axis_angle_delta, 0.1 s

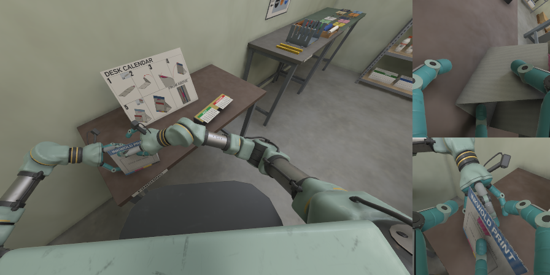R 402 261 142, 9 91 -40, 84 -28 -45, 74, tips 0 -45 146, 38 22 146, -39 23 146. L 434 325 45, 32 -76 -57, -4 -61 79, 93, tips 0 54 146, 47 -27 147, -47 -27 147. Base. Camera 97 -4 584, 60 -4 -80, -7 -100 0

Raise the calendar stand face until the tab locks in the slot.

right position: 0.7 0.3 -0.1; gripper: 7.4; thumb: 0.0 0.0 0.0; index: 0.1 0.0 0.0; middle: 0.0 0.1 0.0
left position: 0.1 0.2 -0.8; rotation: 1.00 0.05 -0.01 0.4; gripper: 10.4; thumb: 0.0 0.0 0.1; index: 0.0 0.0 0.0; middle: -0.5 -2.2 -0.3
base: 0.0 0.0 0.0
